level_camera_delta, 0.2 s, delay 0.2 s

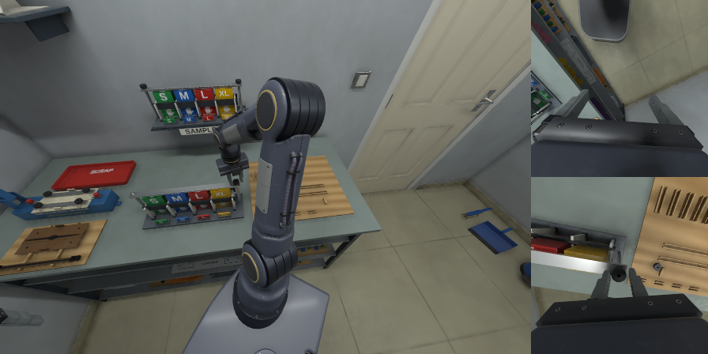R -121 560 468, 0 100 0, 92 0 39, 33. L -470 435 -39, 0 100 0, -45 0 -89, 110. Base. Head -63 49. Camera 737, 0 75 66, 100 0 0

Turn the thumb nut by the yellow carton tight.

R500500501500494500490 L500500500 B500500500 E501500
